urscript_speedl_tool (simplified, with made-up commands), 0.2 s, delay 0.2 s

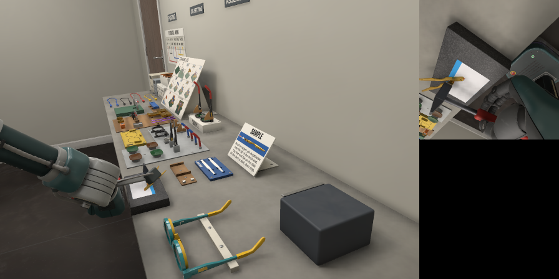R -264 338 629, -30 2 95, -3 100 -3, 11, tips 14 32 124, 24 58 125, 6 60 126, -10 43 56, -22 42 51. Base. Camera 382, -3 35 94, 100 7 0

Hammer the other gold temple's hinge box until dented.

speedl(in_tool([-0.021, 0.001, 0.001, 0.00, 0.00, 0.00]), a=5)
rq_move(255)
set_thumb([0.000, 0.000, 0.000])
set_index([0.000, 0.000, 0.000])
set_middle([0.000, 0.000, 0.000])
set_ring([0.000, 0.000, 0.000])
set_little([0.000, 0.000, 0.000])
set_base([0.000, 0.000, 0.00])
